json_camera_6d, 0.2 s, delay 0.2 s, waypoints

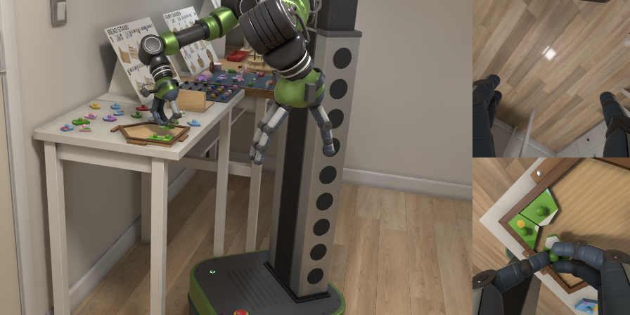R -215 -98 1790, -1 95 32, -69 -24 69, 2, tips 0 -10 129, 12 9 131, -12 8 130. L 104 -12 1044, -6 93 35, 92 -8 38, 126, tips 0 75 145, 12 -74 147, -12 -74 147. Base. Camera 589, 6 -93 -35
{"right": {"position": [-0.215, -0.098, 1.790], "rotation": [-0.727, 0.209, -0.654, -0.687, -0.239, 0.686], "gripper": 0.002, "thumb": [0.000, -0.010, 0.129], "index": [0.012, 0.009, 0.131], "middle": [-0.012, 0.008, 0.130]}, "left": {"position": [0.104, -0.012, 1.044], "rotation": [-0.380, -0.347, 0.857, 0.923, -0.084, 0.375], "gripper": 0.126, "thumb": [0.000, 0.075, 0.145], "index": [0.012, -0.074, 0.147], "middle": [-0.012, -0.074, 0.147]}, "base": [0.000, 0.000, 0.000]}

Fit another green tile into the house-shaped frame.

{"right": {"position": [-0.214, -0.080, 1.785], "rotation": [-0.730, 0.200, -0.654, -0.684, -0.232, 0.692], "gripper": 0.001, "thumb": [0.000, -0.009, 0.128], "index": [0.012, 0.007, 0.130], "middle": [-0.012, 0.008, 0.130]}, "left": {"position": [0.104, -0.011, 1.044], "rotation": [-0.380, -0.346, 0.858, 0.923, -0.083, 0.376], "gripper": 0.126, "thumb": [0.000, 0.075, 0.145], "index": [0.012, -0.074, 0.147], "middle": [-0.012, -0.074, 0.147]}, "base": [0.000, 0.000, 0.001]}
